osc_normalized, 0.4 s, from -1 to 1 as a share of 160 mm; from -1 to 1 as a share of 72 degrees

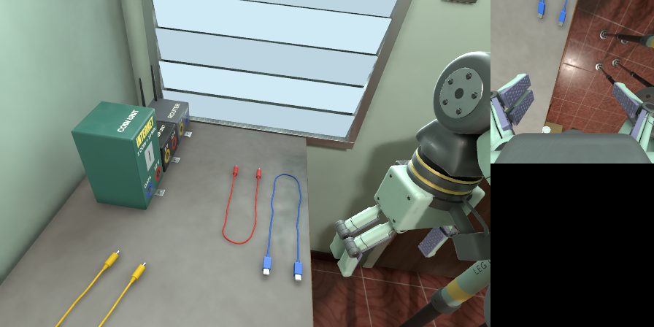R 443 -80 245, 2 2 -100, -100 -9 -2, 120. Base. Camera 683 127 597, -12 -75 -65, -99 9 8

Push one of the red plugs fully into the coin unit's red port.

[0.000, 0.000, 0.000, 0.000, 0.000, 0.000, -1.00, 0.143, -0.423, -0.120]
